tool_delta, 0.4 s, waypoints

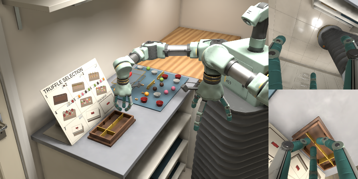R -57 843 1275, 0 100 1, -10 1 -100, 18, tips 0 -17 147, 15 9 147, -14 9 147. L 265 628 890, 0 100 0, -40 0 92, 142, tips 0 82 147, 71 -41 147, -71 -41 147. Base. Camera 1786, 0 50 87, 100 0 0

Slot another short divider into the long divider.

R553343502500500450501t500500500i500500500m500500500 L500500500500500500500 B500500500
